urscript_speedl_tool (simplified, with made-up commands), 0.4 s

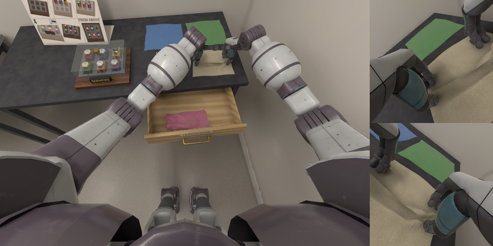R 252 660 718, 0 100 2, -17 -2 99, 36, tips 20 30 153, 30 86 155, 6 86 154. L 71 661 706, 1 100 1, -6 1 -100, 23, tips 21 -37 153, 30 -80 154, 6 -80 154. Base. Head 0 66. Camera 1522, 0 91 41, 100 0 0

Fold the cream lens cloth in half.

right: speedl(in_tool([0.001, -0.007, 0.000, 0.00, 0.00, 0.00]), a=5)
right: rq_move(158)
right: set_thumb([0.001, -0.011, 0.002])
right: set_index([0.000, 0.008, 0.000])
right: set_middle([0.000, 0.009, 0.000])
left: speedl(in_tool([0.000, 0.004, 0.000, 0.00, 0.00, 0.00]), a=5)
left: rq_move(180)
left: set_thumb([0.000, 0.013, 0.000])
left: set_index([0.000, -0.014, 0.000])
left: set_middle([0.000, -0.013, 0.000])
set_base([0.000, 0.000, 0.000])
set_head([0.00, 0.00])
